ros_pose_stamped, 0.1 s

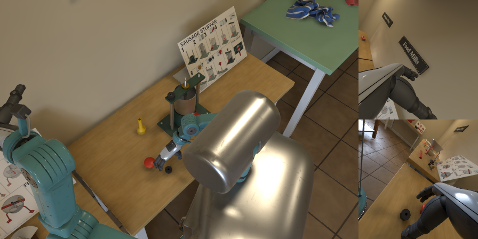R 325 -209 836, 0 0 -100, 61 79 0, 83, tips 15 -2 125, 24 96 126, 6 96 125. L 541 131 1561, 64 -76 -11, -75 -65 14, 96, tips 15 12 123, 21 -106 124, 4 -106 125. Base. Camera 44 336 2048, 23 -52 -82, -92 -40 0
right_pose: {position: {x: 0.3250, y: -0.2089, z: 0.8361}, orientation: {x: -0.321, y: -0.947, z: 0.000, w: 0.001}}
right_gripper: {position: 0.0832}
right_thumb: {thumb_x: 0.0152, thumb_y: -0.0025, thumb_z: 0.1247}
right_index: {index_x: 0.0236, index_y: 0.0959, index_z: 0.1258}
right_middle: {middle_x: 0.0061, middle_y: 0.0956, middle_z: 0.1251}
left_pose: {position: {x: 0.5406, y: 0.1314, z: 1.5607}, orientation: {x: 0.696, y: -0.266, z: 0.584, w: 0.323}}
left_gripper: {position: 0.0960}
left_thumb: {thumb_x: 0.0151, thumb_y: 0.0119, thumb_z: 0.1231}
left_index: {index_x: 0.0212, index_y: -0.1056, index_z: 0.1243}
left_middle: {middle_x: 0.0041, middle_y: -0.1062, middle_z: 0.1253}
base: {forward: 0.0000, left: 0.0000, turn_left: 0.000}

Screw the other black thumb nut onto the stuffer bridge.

right_pose: {position: {x: 0.3282, y: -0.2045, z: 0.8116}, orientation: {x: -0.328, y: -0.945, z: 0.000, w: 0.000}}
right_gripper: {position: 0.0632}
right_thumb: {thumb_x: 0.0151, thumb_y: 0.0083, thumb_z: 0.1242}
right_index: {index_x: 0.0236, index_y: 0.0853, index_z: 0.1253}
right_middle: {middle_x: 0.0061, middle_y: 0.0834, middle_z: 0.1256}
left_pose: {position: {x: 0.5408, y: 0.1316, z: 1.5607}, orientation: {x: 0.696, y: -0.266, z: 0.584, w: 0.323}}
base: {forward: 0.0001, left: 0.0000, turn_left: 0.000}
